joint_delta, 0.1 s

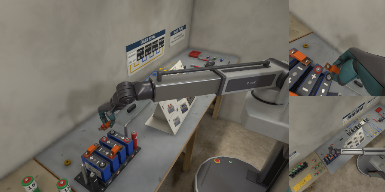R joints -50 92 268 -31 -70 57, 641 587 178, 1 0 -100, 100 -3 1, 16, tips 15 29 123, 23 61 122, 6 60 123, -8 29 64, -17 31 56. Torso joints 698. Base. Camera 139 1043 762, 46 -70 -55, -84 -55 0

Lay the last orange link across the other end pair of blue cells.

R491483508496513517485t500514496i499496499m500491496r500500500l500500501 B500500500
